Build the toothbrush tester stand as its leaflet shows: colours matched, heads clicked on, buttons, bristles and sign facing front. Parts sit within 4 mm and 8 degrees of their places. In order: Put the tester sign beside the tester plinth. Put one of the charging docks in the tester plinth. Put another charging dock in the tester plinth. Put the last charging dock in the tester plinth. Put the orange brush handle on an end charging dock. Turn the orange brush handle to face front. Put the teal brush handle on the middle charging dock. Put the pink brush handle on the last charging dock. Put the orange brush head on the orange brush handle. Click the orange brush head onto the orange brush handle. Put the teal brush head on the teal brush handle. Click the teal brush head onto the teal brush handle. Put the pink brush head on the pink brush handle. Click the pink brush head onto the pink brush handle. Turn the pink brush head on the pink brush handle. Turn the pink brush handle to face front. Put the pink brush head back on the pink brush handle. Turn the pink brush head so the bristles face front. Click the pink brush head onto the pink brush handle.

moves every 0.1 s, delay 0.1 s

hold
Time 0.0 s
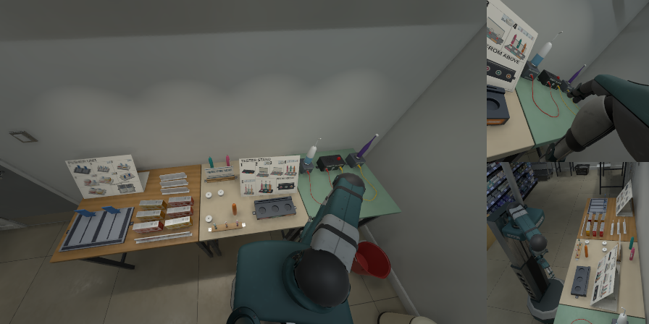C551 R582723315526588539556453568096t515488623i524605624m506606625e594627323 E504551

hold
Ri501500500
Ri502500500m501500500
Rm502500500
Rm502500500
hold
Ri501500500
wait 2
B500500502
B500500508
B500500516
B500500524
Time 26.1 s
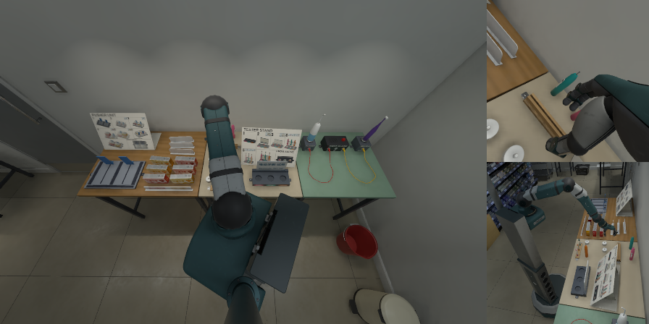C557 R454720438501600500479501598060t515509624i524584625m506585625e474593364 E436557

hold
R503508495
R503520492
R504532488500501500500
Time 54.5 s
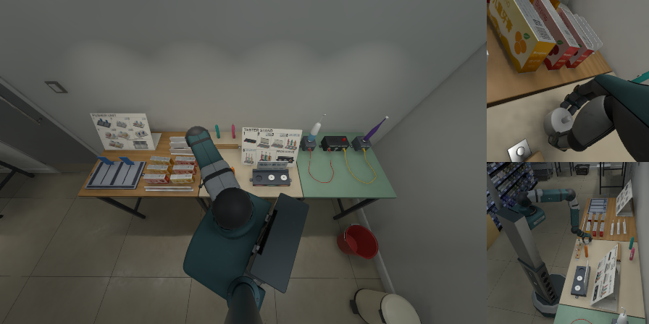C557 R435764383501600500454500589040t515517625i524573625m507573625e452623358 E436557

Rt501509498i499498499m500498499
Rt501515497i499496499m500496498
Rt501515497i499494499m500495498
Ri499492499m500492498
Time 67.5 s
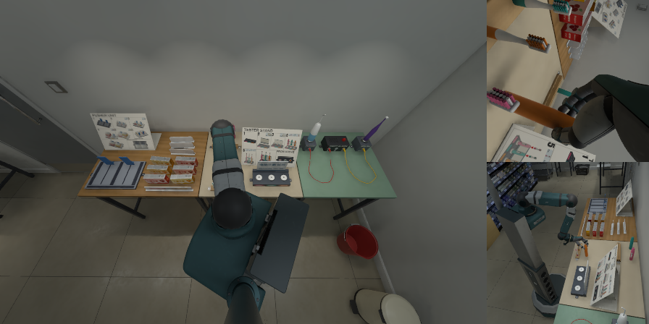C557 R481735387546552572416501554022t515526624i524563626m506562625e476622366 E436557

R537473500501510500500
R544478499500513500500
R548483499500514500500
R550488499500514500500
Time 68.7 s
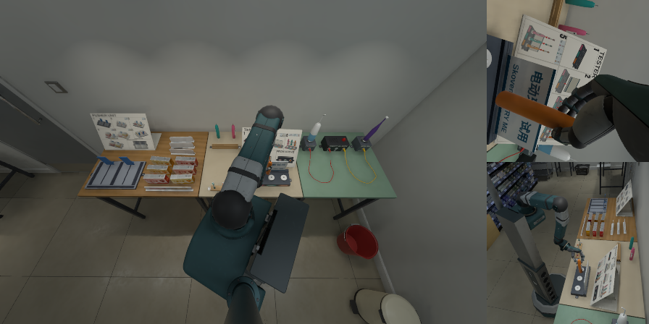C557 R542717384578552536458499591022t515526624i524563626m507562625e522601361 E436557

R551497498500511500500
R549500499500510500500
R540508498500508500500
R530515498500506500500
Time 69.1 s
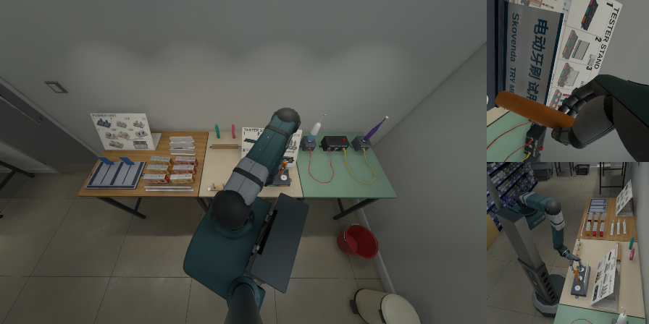C557 R564717384582552523474499596022t515526624i524563626m507562625e535598354 E436557

R518518499
R507517499500501500500
R501510499
R500503499500500500500
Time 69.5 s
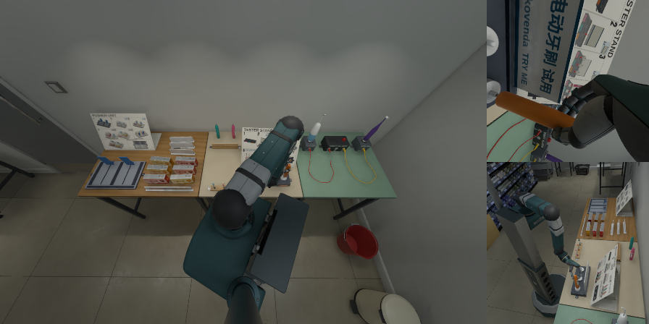C557 R570724383583552519478500598022t515526624i524563626m507562625e539605352 E436557

hold
hold
R499501500499500501500
R498502501499500502500
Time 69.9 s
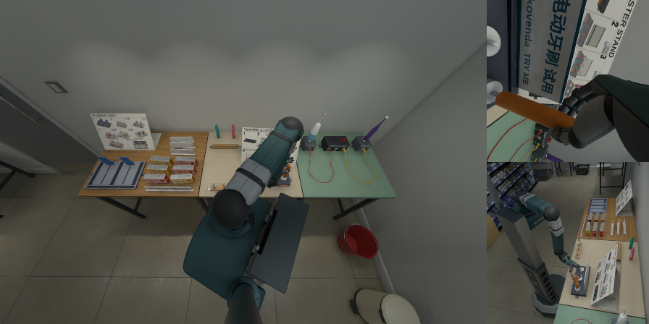C557 R570725383583552519478500598022t515526624i524563626m507562625e540606352 E436557

R499504501499500502500
R500506500
R500509499
R499510500
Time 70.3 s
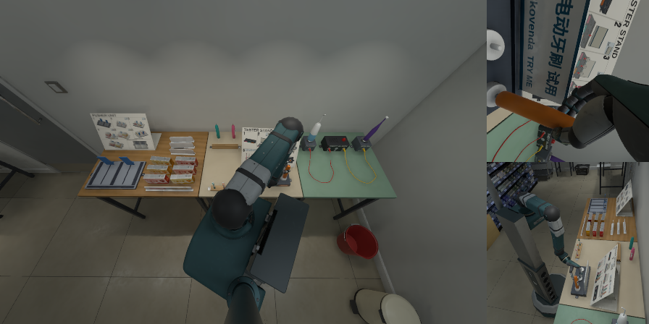C557 R570727383582554518478501598022t515526624i524563626m507562625e540606352 E436557

R499506500
hold
R500500500
hold
R500500500500500501500t501513497m499496499
R500499500499502504500t501511498i499492498m499497500
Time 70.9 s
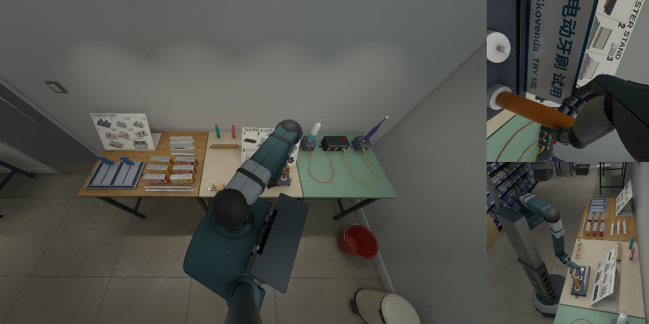C557 R570729383582554518478501598022t515526624i524563626m507562625e540609352 E436557

R501498500499503508500t501510498m500498499
R501498501498505512500t501509498i499493498m500498499
R502497501497507515500t501508498
R502497501498509516500
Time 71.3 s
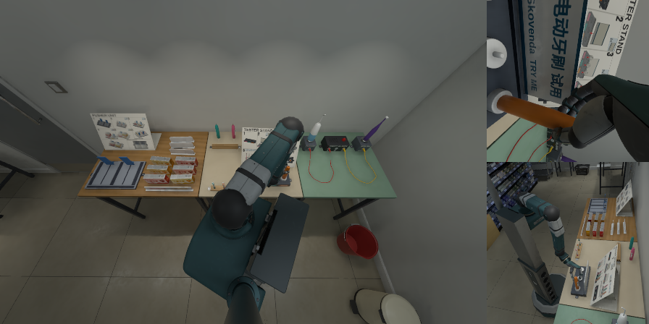C557 R570729383576563513483500599022t515525624i524563626m506562625e540605351 E436557

R502497501499510516500i499494498m500499500
R502497501499510516500t501507499
R502498501499511515500
R502498501500512515500
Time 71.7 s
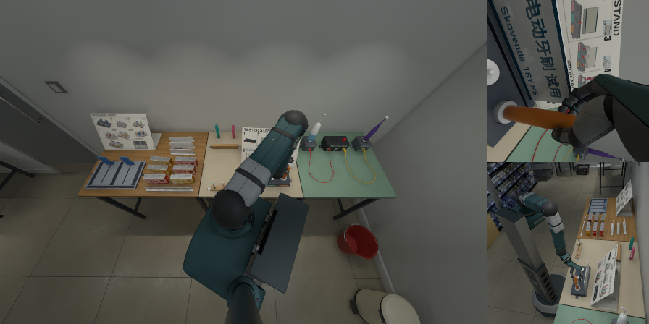C557 R570729383560580502497500600022t515525624i524563626m506562625e540597350 E436557

R502498501501513514500t502507499
R502498501502513513500
R502498500502513513500
R502498500503514512500
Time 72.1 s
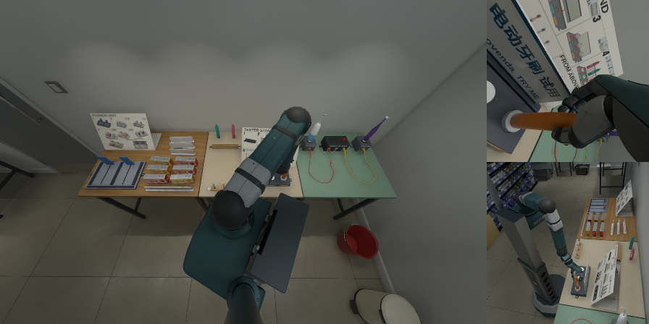C557 R571729383541591494516499599022t515526625i524563626m506562625e541592348 E436557

R502499500503514512500
R502499500504514511500
R502499500505515510500
R502499499505515510500
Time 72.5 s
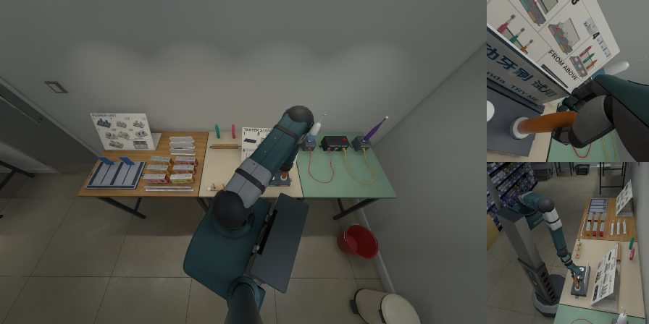C557 R571729383522597492537500593022t515526625i524563626m506562625e542590347 E436557

R502499499505515510500
R502499499506515509500
R502499498506515508500
R502500498507515508500
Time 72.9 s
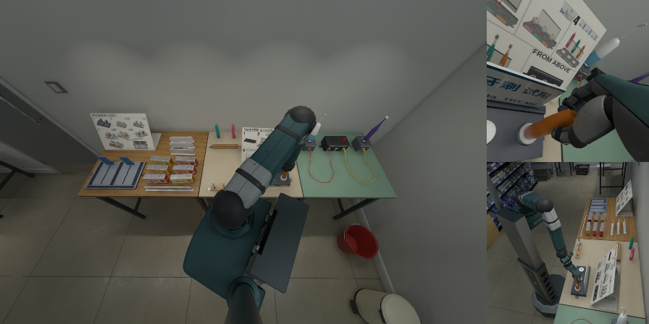C557 R571729383506600497558499581021t515526625i524563626m506562625e543590346 E436557

R502500498507515508500
R501500498508515508500
R501500498508515507500
R501500498509515506500
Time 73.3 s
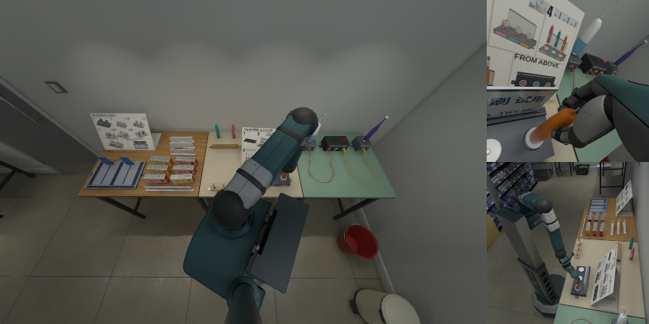C557 R571729382494600508575499566021t515526625i524563626m506562625e545590345 E436557

R501500498510515506500
R501500497510514506500
R501500497510514506500
R500500497511514505500
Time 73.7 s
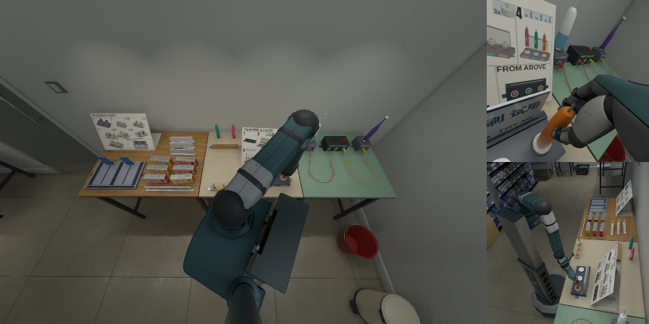C557 R572729382488596524588499547021t515526625i524563626m506562625e546592344 E436557

R500501497512513504500
R500501497513513504500
R500501497513513504500
R499501497514512503500
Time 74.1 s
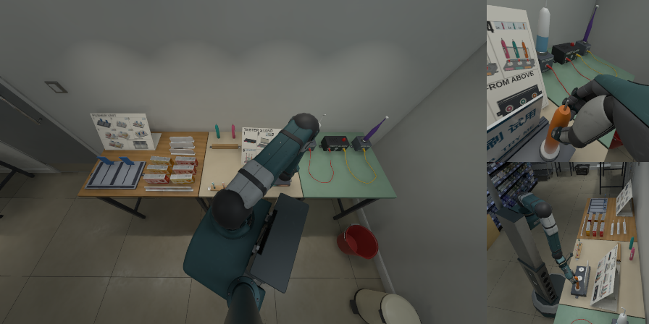C557 R572729382488589544596499527021t515526625i524563626m506562625e547596344 E436557

R499501497515511502500
R499502497514510502500
R500502498513508502500
R500501499511506501500
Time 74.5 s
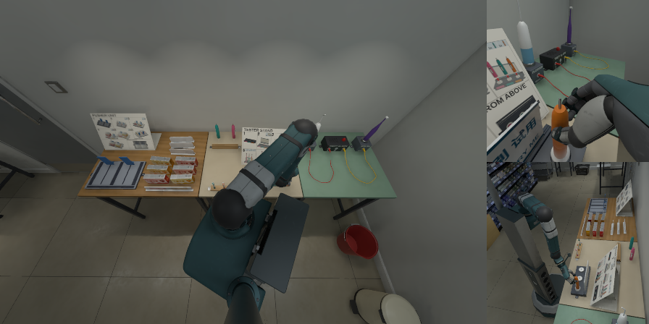C557 R572729381493577563599500511022t515526625i524563626m506562625e549602344 E436557

R500501499508504500500
hold
hold
hold
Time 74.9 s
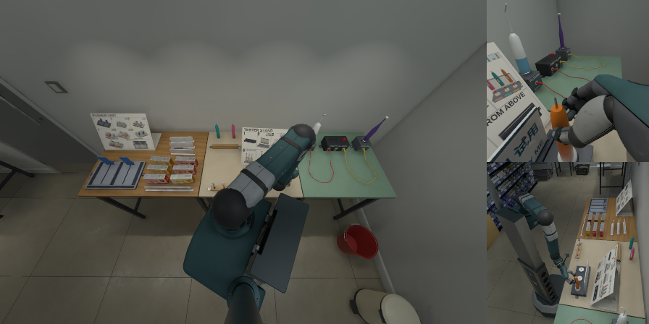C557 R572729381497569572600499504022t515526625i524563626m506562625e549607344 E436557

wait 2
Rt501503499i499497499
Rt499500500i500499500
Rt500498500i500502500m500502500
Rt500496500i500505500m500505500
Rt501490500i500513500m500513500
Ri500513499m500513500
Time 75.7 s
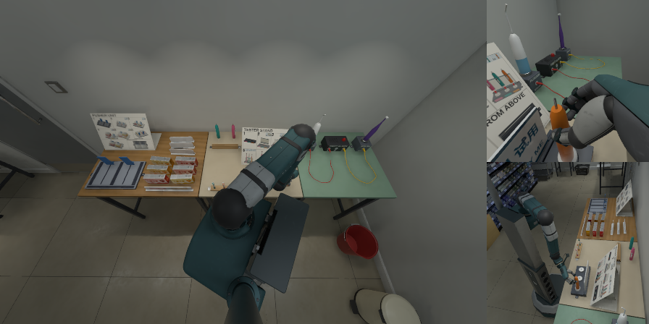C557 R572729381497569572600499504026t515523625i524565626m506564625e549607344 E436557

Rt500496499i500509499
Ri500503500
Rt500501500m500501500
Rt500501500
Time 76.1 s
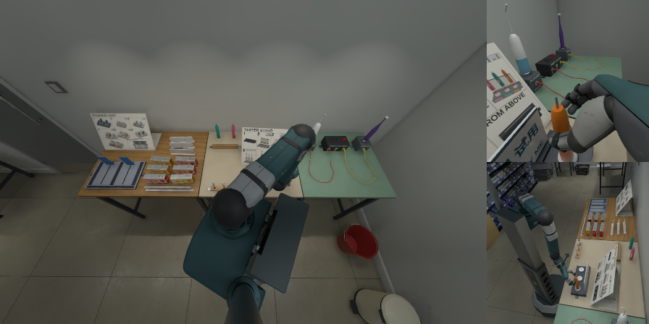C557 R572729381497569572600499504045t515517624i524577625m506576625e549607344 E436557

R500500500498499500500
R500499500494497500500
R500499501490495499500
R500499502488492499500
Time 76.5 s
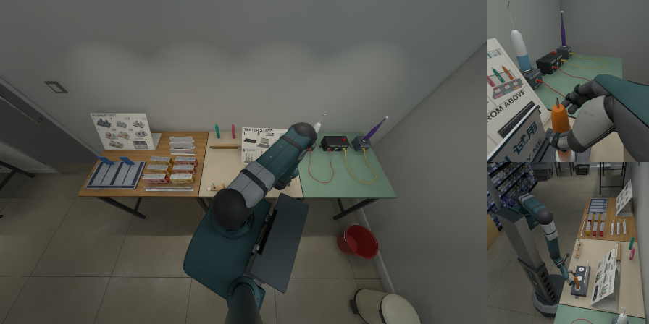C557 R572729381495574568600499507044t515517624i524577626m506576625e549605344 E436557

R500498503486491498500
R500498503485489498500
R500498503486488497500
R500498503487488496500
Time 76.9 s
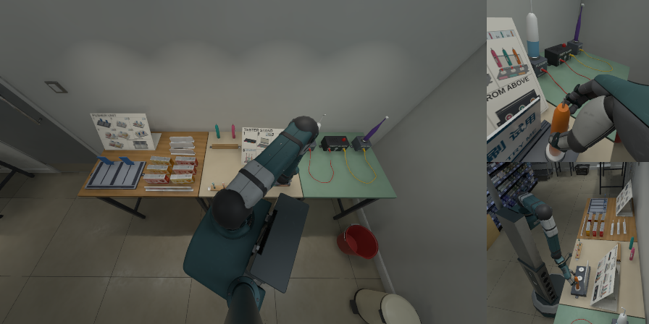C557 R572729381489586549597499522044t515517624i524577626m506576625e548598344 E436557

R500498502487487496500
R500498503487487496500
R499499503488486495500
R499499503489486495500
